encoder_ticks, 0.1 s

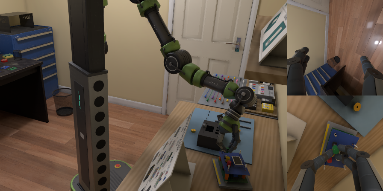R joints 79 32 53 -33 -99 -61, 137 -778 968, 5 -9 -99, 95 -30 8, 4, tips 0 -12 145, 12 15 147, -12 5 145. L joints 81 -1 88 0 -83 -46, 216 646 918, 54 41 -74, -62 -40 -67, 126, tips 0 75 145, 12 -74 147, -12 -74 147. Torso joints 822. Base. Camera -723 -1295 1620, 56 72 -41, 80 -60 3
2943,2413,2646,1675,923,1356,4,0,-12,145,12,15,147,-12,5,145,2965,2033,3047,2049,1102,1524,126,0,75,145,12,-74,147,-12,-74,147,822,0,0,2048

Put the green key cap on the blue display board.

2944,2421,2611,1676,946,1374,0,0,-8,143,12,8,145,-12,5,145,2965,2033,3047,2049,1102,1525,126,0,75,145,12,-74,147,-12,-74,147,822,0,0,2048
